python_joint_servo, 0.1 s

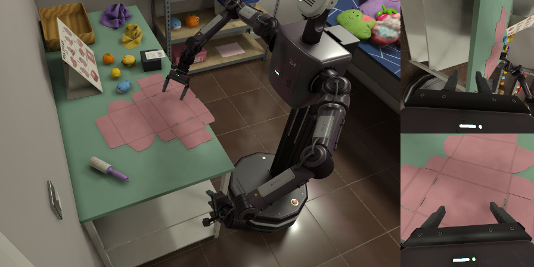R joints 48 86 -81 96 -21 12 -114, 499 -409 841, 53 36 -77, 56 -83 0, 108. L joints 73 46 -110 54 -29 61 -58, 572 251 836, 5 -83 -56, 0 -56 83, 40. Torso joints 740. Base. Camera 925 847 2015, -29 -60 -75, -92 39 4
right.servo_j([0.842, 1.504, -1.413, 1.672, -0.373, 0.210, -1.990])
right.gripper.move(0.108)
left.servo_j([1.281, 0.809, -1.926, 0.937, -0.506, 1.069, -1.020])
left.gripper.move(0.040)
torso.move(0.740)
base.move(0.000, 0.000, 0.000)

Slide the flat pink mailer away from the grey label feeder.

right.servo_j([0.830, 1.489, -1.419, 1.654, -0.356, 0.211, -1.996])
